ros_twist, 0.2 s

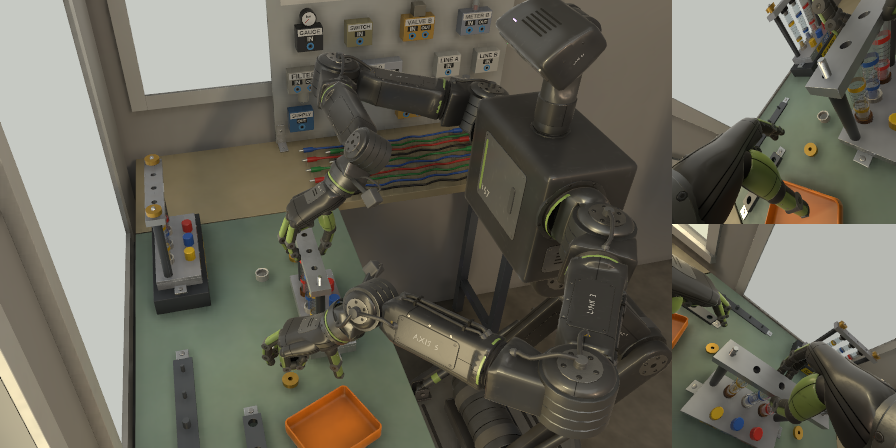R 464 -5 179, 4 0 -100, 100 0 4, 30, tips 15 24 124, 23 69 125, 6 69 125, -10 43 56, -22 42 51. L 514 186 99, 4 -2 -100, -87 50 -4, 96, tips 15 12 123, 24 -106 124, 6 -105 125, -10 -40 66, -21 -39 60. Base. Camera 625 874 959, -18 -76 -63, -97 24 0

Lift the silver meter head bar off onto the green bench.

right_twist: {linear: {x: 0.000, y: 0.001, z: 0.002}, angular: {x: 0.00, y: 0.00, z: 0.00}}
right_gripper: {position: 0.016}
right_thumb: {thumb_x: 0.000, thumb_y: 0.000, thumb_z: 0.000}
right_index: {index_x: 0.000, index_y: 0.000, index_z: 0.000}
right_middle: {middle_x: 0.000, middle_y: 0.000, middle_z: 0.000}
right_ring: {ring_x: 0.000, ring_y: 0.000, ring_z: 0.000}
right_little: {little_x: 0.000, little_y: 0.000, little_z: 0.000}
left_twist: {linear: {x: 0.000, y: 0.000, z: 0.000}, angular: {x: -0.01, y: 0.00, z: 0.02}}
left_gripper: {position: 0.087}
left_thumb: {thumb_x: -0.001, thumb_y: -0.051, thumb_z: 0.004}
left_index: {index_x: -0.001, index_y: 0.044, index_z: 0.004}
left_middle: {middle_x: -0.001, middle_y: 0.053, middle_z: 0.001}
left_ring: {ring_x: 0.000, ring_y: 0.000, ring_z: 0.000}
left_little: {little_x: 0.000, little_y: 0.000, little_z: 0.000}
cmd_vel: {linear: {x: 0.000, y: 0.000}, angular: {z: 0.00}}
